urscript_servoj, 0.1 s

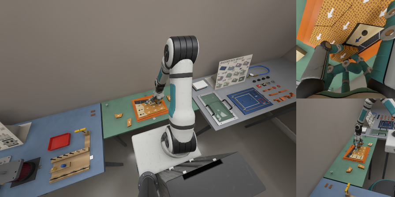R joints 11 35 123 0 22 5, 480 -83 54, 1 0 -100, 96 -27 1, 32, tips 0 -23 146, 112 -37 129, 13 19 148, -15 21 147, 20 7 93. Torso joints 753. Base. Camera 10 165 867, 53 -17 -83, -30 -95 0
servoj([0.1947, 0.6143, 2.1391, -0.0054, 0.3772, 0.0816])
rq_move(204)
set_thumb([0.000, -0.023, 0.146])
set_index([0.112, -0.037, 0.129])
set_middle([0.013, 0.019, 0.148])
set_ring([-0.015, 0.021, 0.147])
set_little([0.020, 0.007, 0.093])
set_torso([0.753])
set_base([0.000, 0.000, 0.0000])

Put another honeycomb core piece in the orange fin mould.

servoj([0.1995, 0.6212, 2.1437, 0.0145, 0.3571, 0.0583])
rq_move(228)
set_thumb([0.000, -0.016, 0.144])
set_index([0.111, -0.036, 0.129])
set_middle([0.010, 0.012, 0.145])
set_ring([-0.014, 0.018, 0.146])
